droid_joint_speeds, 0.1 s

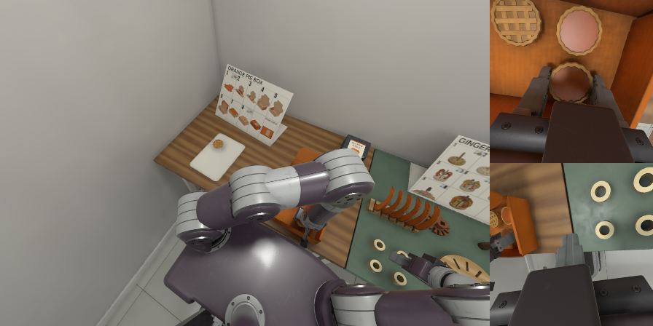R joints 56 37 -1 138 -106 -30 55, 299 -352 171, 37 31 -88, 1 -94 -33, 0. L joints -52 52 15 112 57 -13 -6, 314 -72 42, 24 0 -97, -2 -100 0, 57. Torso joints 816. Base. Camera 3 32 838, 46 27 -84, 50 -87 0

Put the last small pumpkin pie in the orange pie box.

[-0.01, 0.00, 0.00, 0.00, 0.00, 0.00, 0.00, 1.00, 0.00, 0.12, 0.19, -0.23, -0.24, -0.04, 0.24, 0.42, 0.000, 0.000, 0.000, 0.00]
